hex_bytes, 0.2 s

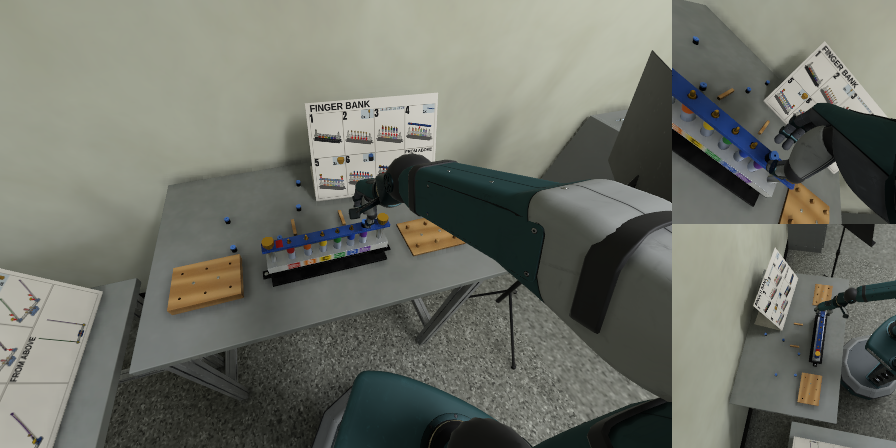R 70 469 414, 0 100 0, -26 0 96, 27, tips 15 26 124, 24 68 125, 6 68 125. Base. Head 22 50. Camera 1428, 0 77 64, 100 0 0

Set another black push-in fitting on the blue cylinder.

8018017F2800800800B5B800800800800800800800800800800800800800800
